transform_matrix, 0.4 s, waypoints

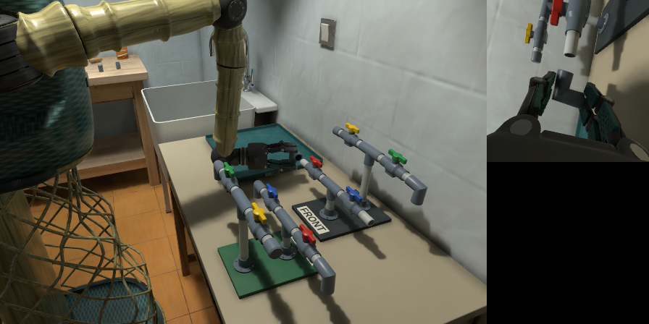R 784 -104 99, 94 -35 -1, 1 7 -100, 53. Base. Camera 278 -1031 653, 30 82 -48, 94 -35 -2
matrix: -0.354 0.011 0.935 0.784 -0.933 0.072 -0.354 -0.104 -0.071 -0.997 -0.015 0.099; gripper: 0.053
base: 0.000 0.000 0.000

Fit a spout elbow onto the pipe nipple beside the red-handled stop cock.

matrix: -0.308 -0.002 0.952 0.781 -0.950 -0.048 -0.307 -0.118 0.047 -0.999 0.013 0.090; gripper: 0.043
